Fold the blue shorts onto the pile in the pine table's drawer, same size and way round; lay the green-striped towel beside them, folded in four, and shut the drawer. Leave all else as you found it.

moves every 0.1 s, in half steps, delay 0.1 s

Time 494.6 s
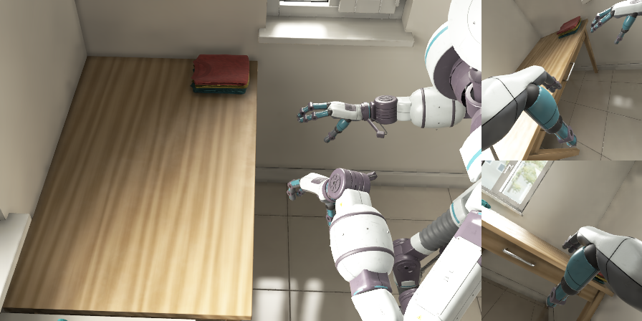C548 R567869622429570500430429503119t521486651i530630653m505630654e732824610 L554847517500600500564500423119t521513652i530373655m505370655e582798381

hold
hold
hold
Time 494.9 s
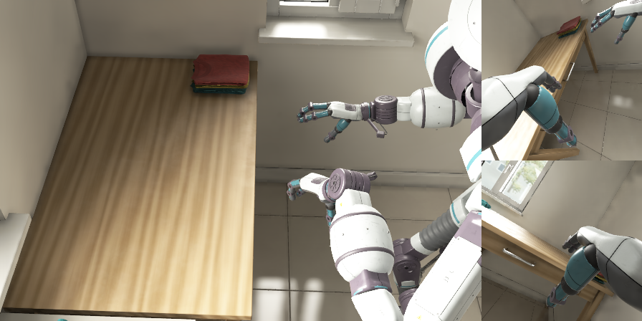C548 R567869622429570500430429503119t521486651i530630653m505630654e732824610 L554847517500600500564500423119t521513652i530373655m505370655e582798381

hold
hold
hold
hold
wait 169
done
